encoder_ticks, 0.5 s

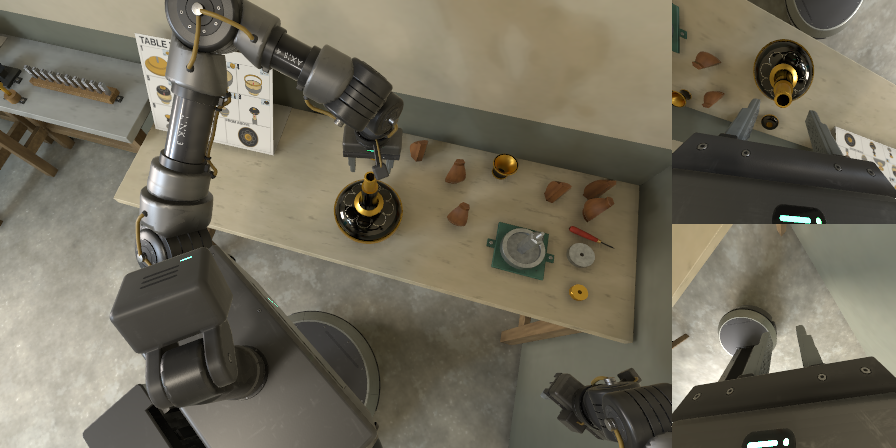R joints 122 61 -123 123 -78 10 144, 416 -415 217, 0 0 -100, 7 -100 0, 34. L joints 134 22 -122 113 -61 32 -141, 474 176 339, 0 0 -100, -66 75 0, 65. Torso joints 745. Base. Camera 161 -105 1098, 21 29 -93, 73 -68 -5
3435,2745,644,3444,1158,2160,3687,34,3577,2293,656,3336,1351,2412,449,65,745,0,0,2048

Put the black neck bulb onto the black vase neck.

3428,2733,644,3432,1161,2162,3686,34,3570,2293,649,3322,1351,2414,434,65,745,18,0,2082
